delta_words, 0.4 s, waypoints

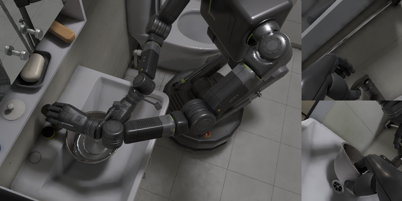R -118 1110 410, -35 85 -38, -55 -52 -65, 0, tips 20 39 124, 23 54 125, 6 49 124, -13 47 120, -27 50 109. L -294 914 395, -69 67 28, 62 75 -25, 40, tips 15 -19 124, 21 -75 126, 4 -75 125, -12 -75 122, -28 -77 109. Camera 1838, 2 90 44, 100 -2 0

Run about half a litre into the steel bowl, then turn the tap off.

R up 2 tipleft 1t500537480i496480490m499492496r501497499l500499499 L up 1 close 3t500498500i500501500m500501500r500500500
